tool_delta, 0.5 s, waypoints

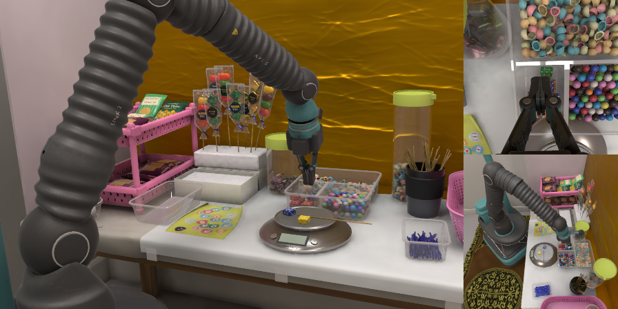R 162 352 1146, 12 95 30, 91 1 -40, 0. Camera 418, -1 24 97, 100 5 0

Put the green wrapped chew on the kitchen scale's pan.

R499514529498487500500
